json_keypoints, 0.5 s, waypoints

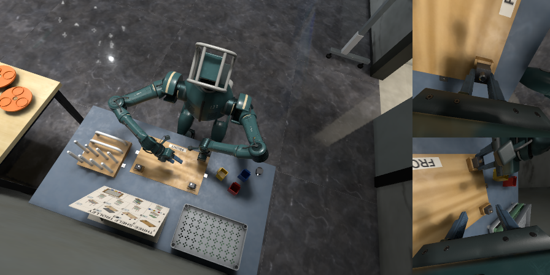R 421 -51 770, 1 71 -70, 0 70 71, 64. L 309 84 670, 0 1 -100, -100 0 0, 27. Base. Camera 763 111 1949, -42 -3 -91, -30 95 10
{"right": {"points": [419.9, -136.5, 854.3, 420.9, -81.0, 739.9, 421.0, -21.7, 799.6]}, "left": {"points": [308.9, 82.7, 790.2, 285.2, 83.7, 670.3, 332.1, 83.8, 670.2]}, "base": [0.0, 0.0, 0.000]}

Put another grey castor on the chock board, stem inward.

{"right": {"points": [420.2, -136.4, 854.2, 421.1, -80.9, 739.8, 421.3, -21.6, 799.5]}, "left": {"points": [308.9, 82.7, 790.2, 266.2, 83.7, 670.3, 351.0, 83.8, 670.1]}, "base": [-0.1, -0.1, 0.000]}
